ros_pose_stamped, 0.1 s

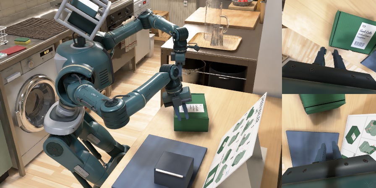R 481 -235 953, 29 0 -96, 96 -2 29, 20. L 478 122 980, 0 0 -100, -1 -100 0, 28. Base. Camera 402 -1393 1682, -7 88 -47, 100 7 -2
right_pose: {position: {x: 0.4815, y: -0.2346, z: 0.9533}, orientation: {x: 0.705, y: 0.693, z: 0.106, w: 0.104}}
right_gripper: {position: 0.0202}
left_pose: {position: {x: 0.4783, y: 0.1221, z: 0.9796}, orientation: {x: 1.000, y: -0.006, z: 0.002, w: 0.001}}
left_gripper: {position: 0.0281}
base: {forward: 0.0000, left: 0.0000, turn_left: 0.000}

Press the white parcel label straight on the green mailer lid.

right_pose: {position: {x: 0.4815, y: -0.2347, z: 0.9532}, orientation: {x: 0.705, y: 0.693, z: 0.106, w: 0.105}}
left_pose: {position: {x: 0.4748, y: 0.1630, z: 0.9936}, orientation: {x: 1.000, y: -0.006, z: 0.001, w: -0.001}}
base: {forward: 0.0000, left: 0.0001, turn_left: 0.000}
